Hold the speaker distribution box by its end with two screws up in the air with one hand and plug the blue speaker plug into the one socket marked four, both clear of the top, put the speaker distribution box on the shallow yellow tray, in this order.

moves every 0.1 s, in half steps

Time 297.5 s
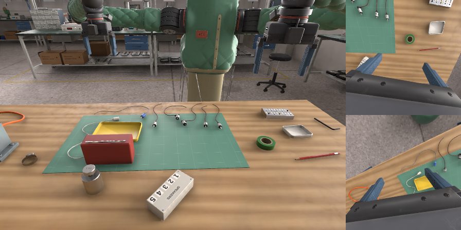C530 R419552470500600500599500483110e361516581 L573545385500600500599500483110e683508444

R502496502500500500497 L502498502
R506500499498510500500 L498502498498492502500
R511506496494524501494 L488506492497482503497
R519512492490542502500 L476514485495468505500
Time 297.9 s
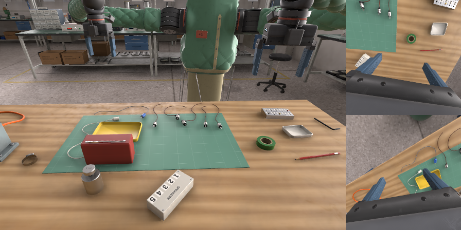C530 R420553469499600497596500471101e361516581 L571547383499600499600501492110e683508444

R524516487486556503494 L464520477493458508495
R525518484484564501500 L460524474492450510500
R529520483482568500494 L457526470492444512500
R529520483481568498500 L457526470493444514500
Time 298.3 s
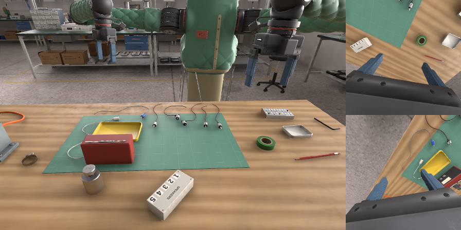C530 R425558466495599487573495432089e361516579 L562552377494600492595508528105e678511441

R529520483481570496494e501492477 L455526471493444514496e463514479
R529520483480570494500e500490480 L455526471493442516500
R527518484478568492494 L454524469494442518500
R528520486477566491500 L454526469496444517500
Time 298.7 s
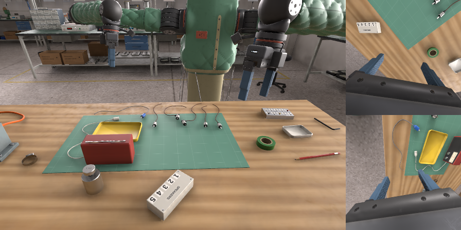C530 R431563462490597477531480407077e361516576 L552558370487598484574520564101e672514438

R529518483477566487494 L455524471498446519496
R529520483476568485500 L455528471498446521500
R527518484476566485494 L459526470498446521500
R530520485476564483500 L455526471498444521500e462522484
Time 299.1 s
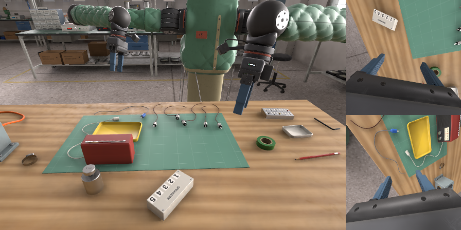C530 R436567458487593466481464409065e361516573 L542565364481596478540528587097e666519435

R528520486473562481494 L455524471499446523496
R527520484473564479500 L455524471501446524500
R529520483473564477494 L455528473501448524500
R529518482472562475500 L454524469502448526500
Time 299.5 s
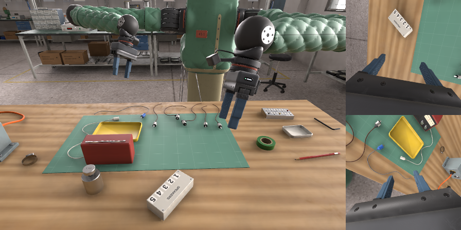C530 R442572454483588456438455436053e361516567 L532570357476592470499531595093e659523432

R529518483472560473494e506502460 L454524469504446528496
R530518485471558471500e504502462 L455526471504448528500
R528516486471558471494 L457524472504450528500
R528518486471558469500 L455524471506450529500
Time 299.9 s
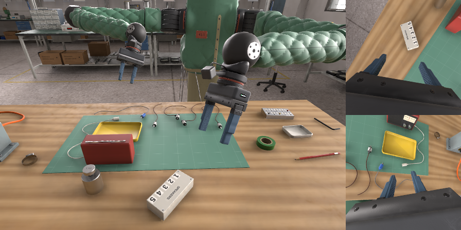C530 R447576451479582447412460472041e362517561 L523576351471589464462524589089e652531430

R527520484469556468495 L456526469507450531496
R531522483468554466500 L448536468507452531500
R535526482468554464496e509522445 L443546463506454529500
R542540477470546468500e517524427 L443554463505464523500
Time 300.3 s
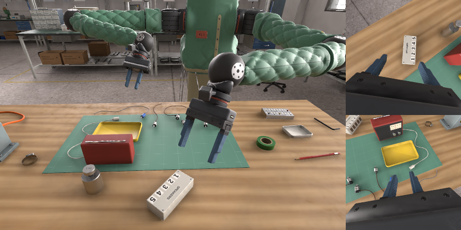C530 R453583446475574438403486522032e364522552 L510585342466584457427505569085e642540428

R555560470476538473500e525534407 L448556466504476518500e427544493
R555564472484524481500e527536408 L462550474500488510500
R543550481492510491500 L474534483
R527530492 L486520493
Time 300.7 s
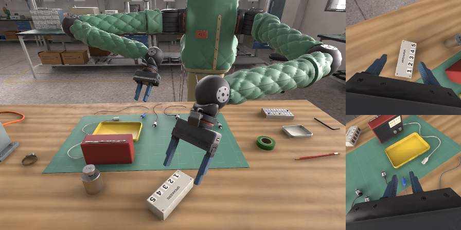C530 R463595441474571434407500536032e368528535 L502596337464582456422500563085e632546427

R512508499
hold
R502496502500500500500
L500498502
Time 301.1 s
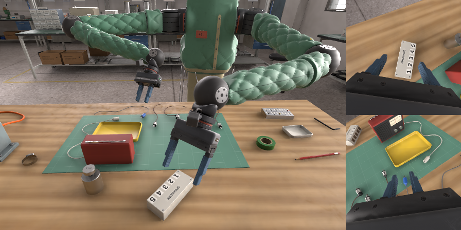C530 R464596441474571434407500536032e369529533 L502595337464582455422500563085e631547427

hold
R502496502
R504494501 L503494503
hold
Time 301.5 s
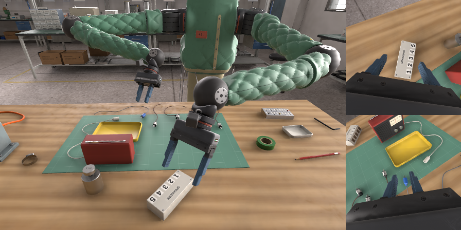C530 R464596441474571434407500536032e369529533 L502596337464582455422500563085e631547427

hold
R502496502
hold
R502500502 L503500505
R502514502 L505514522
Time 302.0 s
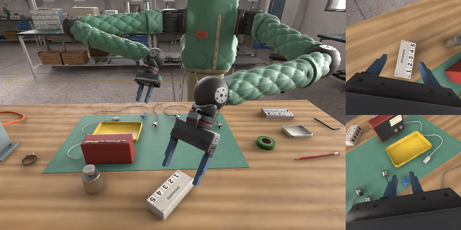C530 R464596441474571434407500536032e369529533 L502596338464582455422500563085e631547427

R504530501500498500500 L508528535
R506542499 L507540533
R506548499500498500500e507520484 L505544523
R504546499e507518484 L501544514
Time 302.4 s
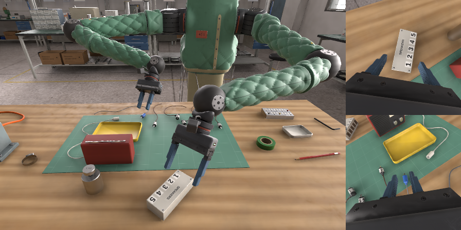C530 R464604440475571434406500535032e370533531 L503604343464582455422500563085e634551429

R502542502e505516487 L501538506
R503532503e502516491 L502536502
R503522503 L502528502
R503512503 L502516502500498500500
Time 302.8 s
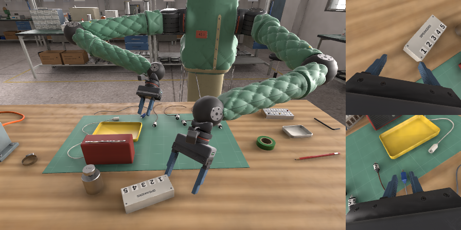C530 R464612440475571434406500535032e371536530 L503612344464582455422500563085e634555429

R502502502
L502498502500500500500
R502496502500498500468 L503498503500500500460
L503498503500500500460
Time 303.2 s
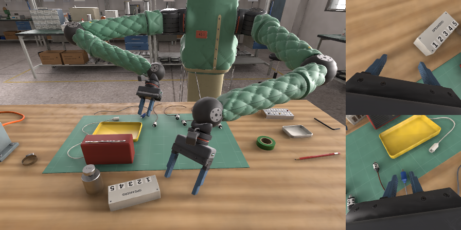C530 R465612440476571434406500534028e371536530 L503613344464582455422500562085e634556429

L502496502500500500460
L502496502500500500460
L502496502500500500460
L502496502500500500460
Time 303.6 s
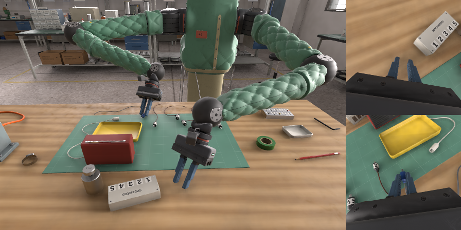C530 R465612440476571434406500534014e370536530 L503613344464582455422500562012e634555429

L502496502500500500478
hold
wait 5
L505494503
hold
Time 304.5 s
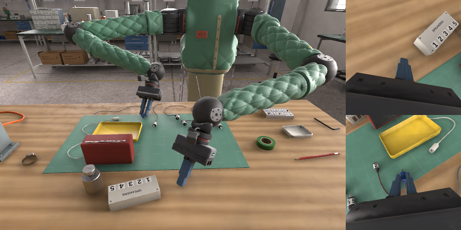C530 R465612440476571434406500534014e370536530 L503613344465582455422500562000e634555429

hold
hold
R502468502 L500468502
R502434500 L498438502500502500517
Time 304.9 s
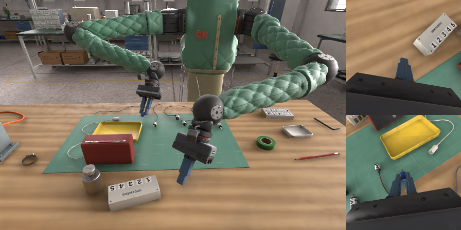C530 R465611440476571434406500534014e370535531 L503611344465582455422500562000e634555429

R502400491500492498500e490452519 L490408500500514500500
R499390478501480496500 L479408498502528498540
R499398455503464493500 L464438495503544497540
R497418437500452490500 L450478496504556499540
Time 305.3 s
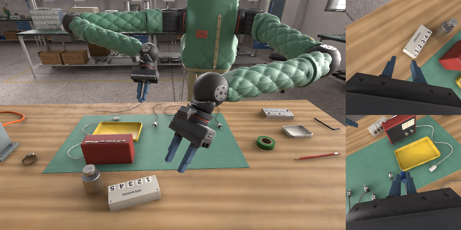C530 R464590435487572432402502521014e367525538 L499594343458583463435501576040e632547427

R497434427493444487500 L439510491500560502540
R498444425489442486500 L432520488497558505523
R497448429483444487500e495478524 L440528488497538505500
R497446429479446488500e498476509 L455526491498518502500
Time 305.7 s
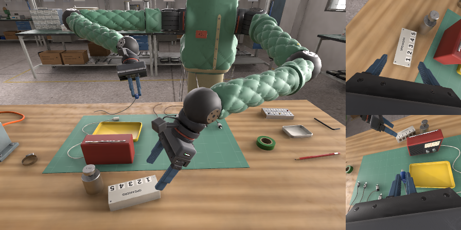C530 R463577418526566429404512476014e364521548 L484600340446582482468499595083e617551427

R498444433475450489500 L475516497498506500500
R499452441476456491500e506478482 L494502501498502500500
R498462453476466493500e508478478
R496468464480478494500e508484478
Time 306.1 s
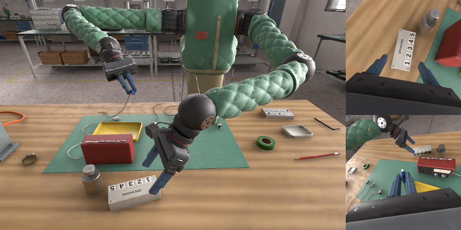C530 R462568406550551430416511448014e365516548 L482601340445582483470500596083e613554428

R498480482489490496500
R501496496496496499500
L502496502
hold
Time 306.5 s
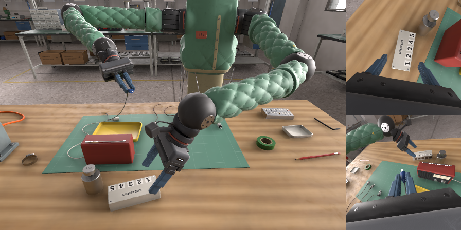C530 R462567404553549430417510445014e365515547 L482601340445582483470500595083e613553427

hold
L502496502
hold
R507498503
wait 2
